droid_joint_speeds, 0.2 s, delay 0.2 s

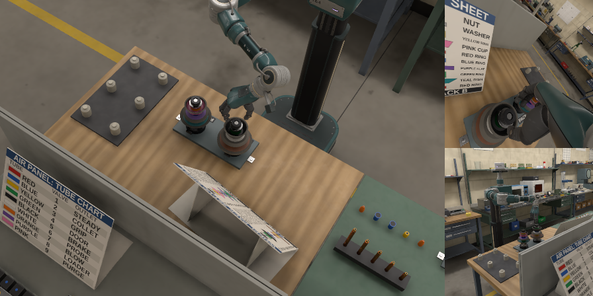R joints 88 15 -93 82 55 -106 119, 612 -27 1061, 1 -1 -100, 57 -82 1, 47, tips 15 16 124, 24 78 125, 6 77 125, -10 40 66, -22 39 59. Torso joints 793. Base. Camera 1509 445 2506, -45 -26 -85, -55 83 4

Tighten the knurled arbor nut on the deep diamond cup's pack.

[0.00, -0.01, 0.00, -0.01, 0.00, 0.00, 0.00, 0.51, 0.000, 0.000, 0.000, 0.000, 0.000, 0.000, 0.000, 0.000, 0.000, 0.000, 0.000, 0.000, 0.000, 0.000, 0.000, 0.000, 0.000, 0.000, 0.00]
